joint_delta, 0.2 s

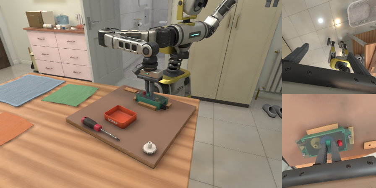R joints 86 124 -88 136 -90 87 -93, 188 -438 1005, 0 0 -100, -96 -27 0, 12. L joints -21 147 49 71 139 -114 28, 386 265 1375, 0 0 -100, 0 -100 0, 110. Torso joints 463. Base. Camera 733 -957 1400, -67 57 -47, 65 76 0

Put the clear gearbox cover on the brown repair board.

R501500514500510511500488 B500500500
